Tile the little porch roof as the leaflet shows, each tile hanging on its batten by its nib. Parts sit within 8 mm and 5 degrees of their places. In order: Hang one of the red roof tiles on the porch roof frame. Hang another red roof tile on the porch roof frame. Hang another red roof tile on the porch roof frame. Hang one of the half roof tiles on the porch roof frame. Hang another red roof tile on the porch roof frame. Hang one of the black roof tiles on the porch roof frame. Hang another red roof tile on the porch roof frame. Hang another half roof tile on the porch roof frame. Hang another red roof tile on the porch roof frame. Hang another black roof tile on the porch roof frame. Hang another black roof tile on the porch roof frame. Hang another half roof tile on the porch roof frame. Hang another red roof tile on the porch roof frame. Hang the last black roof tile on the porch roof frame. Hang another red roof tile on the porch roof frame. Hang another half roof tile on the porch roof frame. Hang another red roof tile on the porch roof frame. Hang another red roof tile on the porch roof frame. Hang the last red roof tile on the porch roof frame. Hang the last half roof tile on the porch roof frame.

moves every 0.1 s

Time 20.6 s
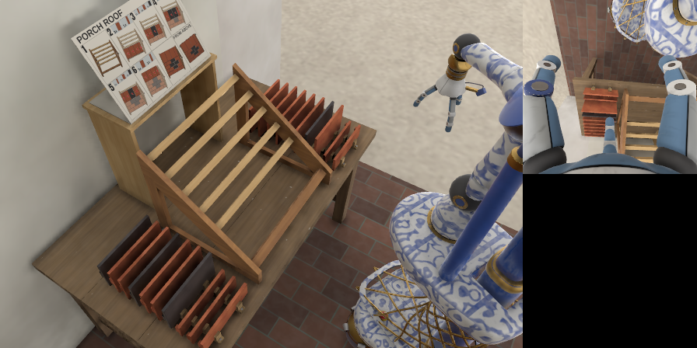C551 R644761529500600501417500445142t500418647i571541647m429541647e664693450

hold
B502501505
B508504516
B516508532
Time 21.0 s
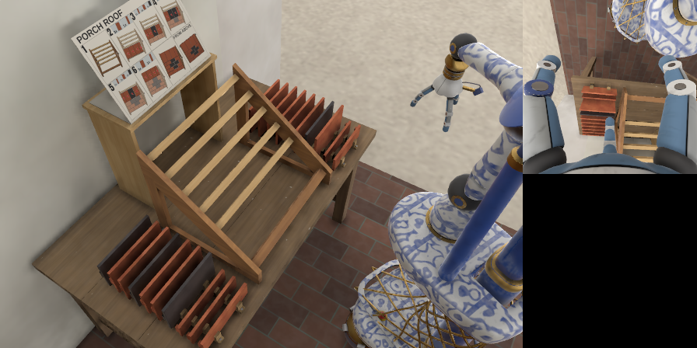C551 R640761529499600501418500442142t500418647i571541647m429541647e663693451

B524512547
B529516560
B533518568
B534519572
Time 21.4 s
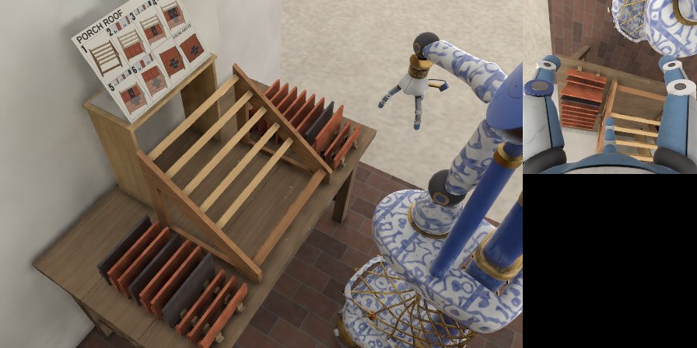C551 R616761531499600500428500431142t500418647i571541647m429541647e650693457

B534519571
B532518566
B529515558
B523512546
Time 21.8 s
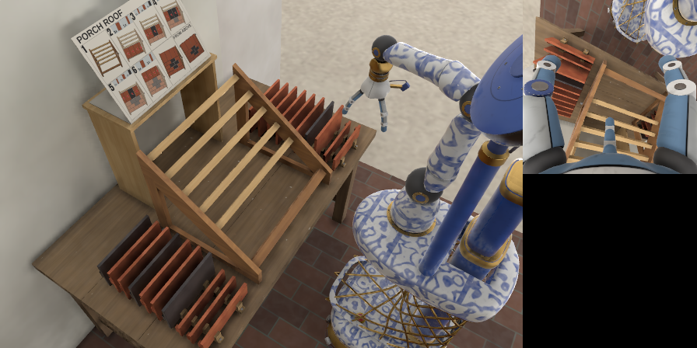C551 R582761527500600500444500417142t500418647i571541647m429541647e633693461

B515508532
B507504515
hold
hold
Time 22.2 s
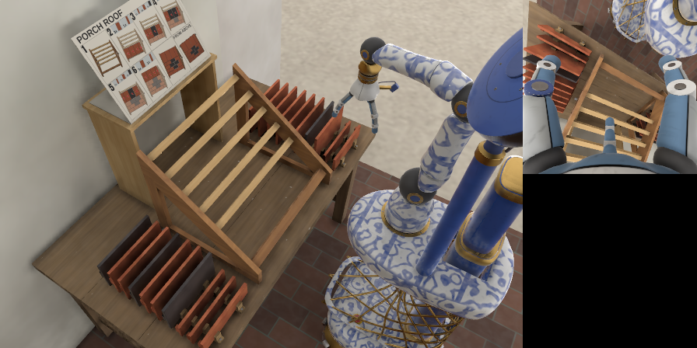C551 R577761525499600500448500415142t500418647i571541647m429541647e628693462

hold
hold
R500501500
R500507500e500507500
R500515500e500516500
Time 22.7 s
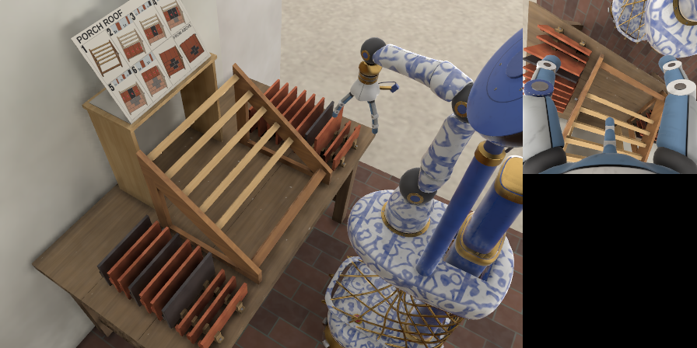C551 R577762525499600500448500415142t500418647i571541647m429541647e628693462

R500519500e500521500
R500516500e500518500
R500509500e500510500
hold
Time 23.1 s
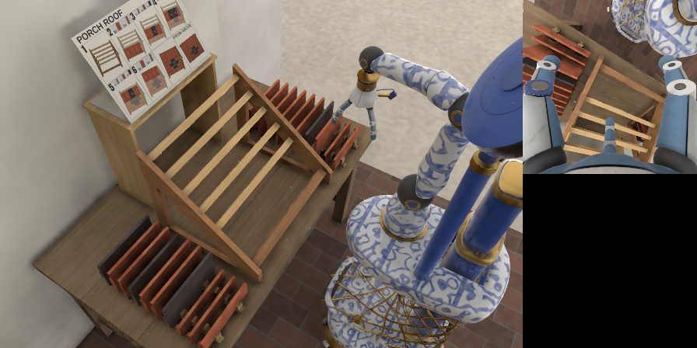C551 R577769525499600500448500415142t500418647i571541647m429541647e628700462

hold
hold
R499500502500501500500
R497499507501505499500
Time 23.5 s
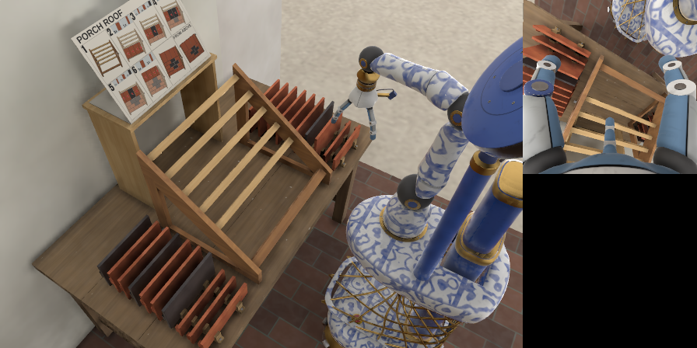C551 R576769525499600500447500415142t500418647i571541647m429541647e628700462

R493497516503511498500
R488496526504518497500
R483497535505525497500
R480501545506530497500
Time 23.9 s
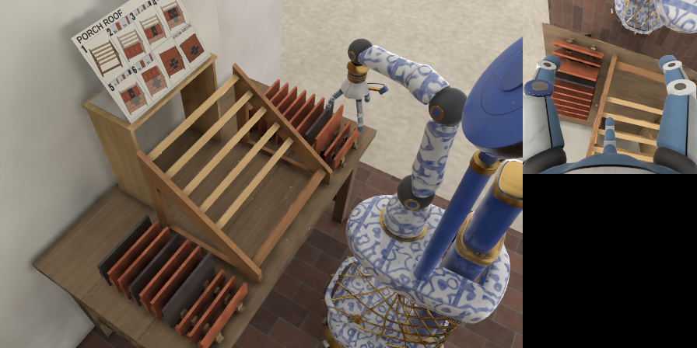C551 R571767538505600506424507435142t500418647i571541647m429541647e617700467

R479507553506533498500e452507532
R480515560505536499500e456513544
R485525565504538501500e463519554
R490533566503538502500e471525558
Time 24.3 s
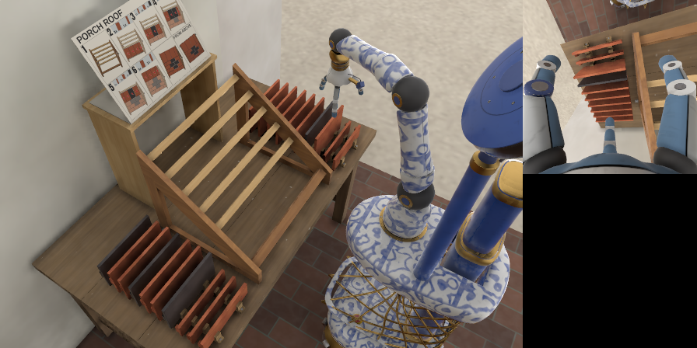C551 R564773560510599507404511476142t500418647i571541647m429541647e597705485

R496540565502537504500e481529560
R502543561501536506500e491532559
R508543555500534507500e500533553
R511539546499530506500e506531545
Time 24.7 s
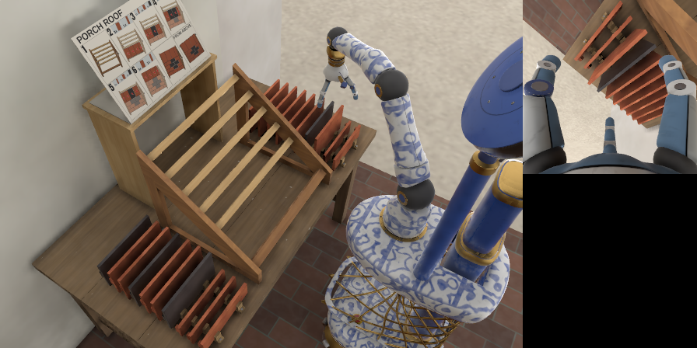C551 R564792587505600502406504533142t500418647i571541647m429541647e592719510

R512532535499524506500e510525535
R510524524500517505500e510518523
R507514514500510503500e507510512
Re503504505
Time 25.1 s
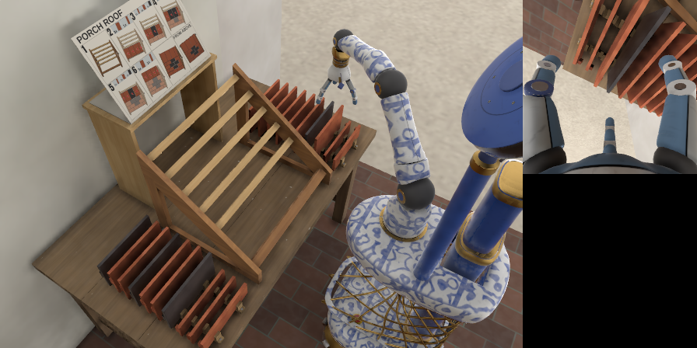C551 R567801596500600499415501552142t500418647i571541647m429541647e595728521

hold
R500500500
hold
R500502500t500503500i498499500m502499500
R500509500t500508500i493496500m507496500
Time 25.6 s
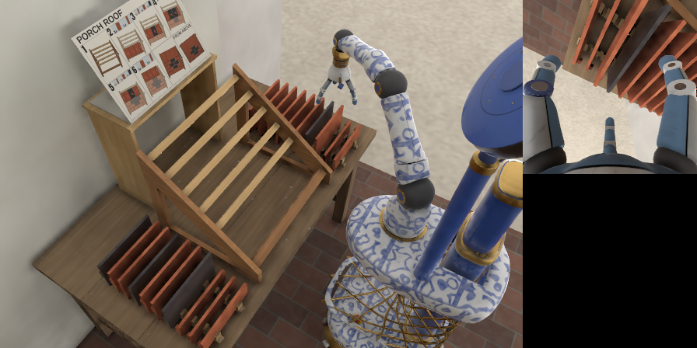C551 R567801597500600500415500553142t500418647i571541647m429541647e595728521

R500519500t500512500i490494500m510494500
R500528500t500510500i491495500m509495500
R500532500501500500500t500508500i491495500m509495500
R500531500t500506500i491495500m509495500
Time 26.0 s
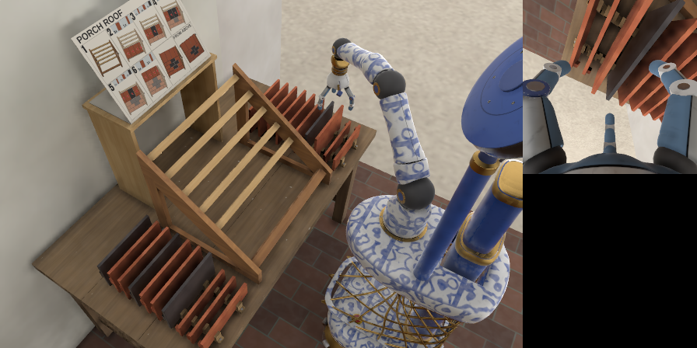C551 R567812597500600500415500553119t500432647i558534647m442534647e594730523

R500527499t500505500i491495500m509495500
R500524500t500506500i491495500m509495500
R500520500t500507500i491495500m509495500
R500512500t500507500i491494500m509494500
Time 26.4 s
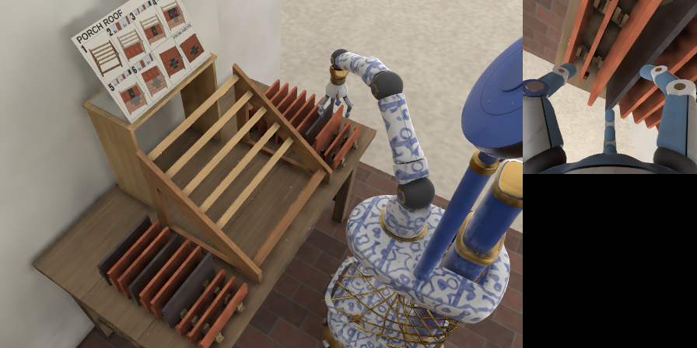C551 R567822597500600501415500553097t500440647i547527647m453527647e594732525

Rt500508500i490494500m510494500
Rt500508500i490494500m510494500
Rt500508500i490494500m510494500
Rt500508500i489494500m511494500
